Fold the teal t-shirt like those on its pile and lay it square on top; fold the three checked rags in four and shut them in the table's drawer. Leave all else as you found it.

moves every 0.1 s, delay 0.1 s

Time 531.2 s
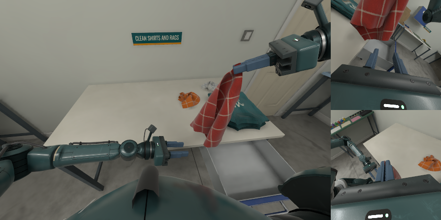C543 R551535327421550535540500592002e628562268 L521610306597522515521466408041e398580277 E493543

R494491499 L482498498484498491497
R494491498 L482498498483497491500
R493491498 L483498499483497492500
R493491498 L484498499484498492500e495512476
R493491499 L485499500484498492500e498514475
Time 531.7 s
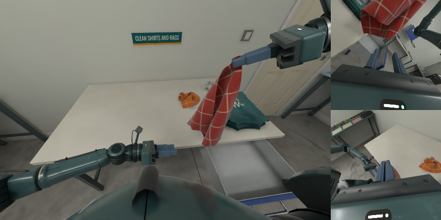C543 R548531326421550535540500592002e628558271 L512609305598512514518439423038e392589262 E493543

R493491498 L486499500484498492500e499513476
R493491498 L487498501484498492496e500511479
R492491498 L488498501484499491500e502510482
R492491498500499500500 L488498501484501491500e503510484
R492491498 L489498500484503491500e505510487
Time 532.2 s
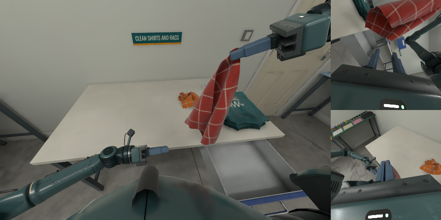C543 R544526325420550535540500592002e626556276 L503608305599501516509415448034e391595250 E493543

R491491498 L489498500485504491500e506509489
R490490498 L489498500485505490500e507509491
R490490497 L489498500485505490500e507509492
R489490497 L489498501485505491500e508510492
R489490497 L490498501485505491497e509510492
